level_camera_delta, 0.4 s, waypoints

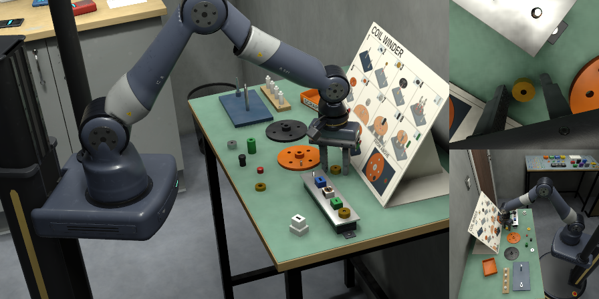R 167 954 1500, 0 100 0, -92 0 38, 40. Base. Camera 968, -5 50 86, 99 10 0

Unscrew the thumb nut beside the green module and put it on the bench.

R500459488500523500500 B500500500
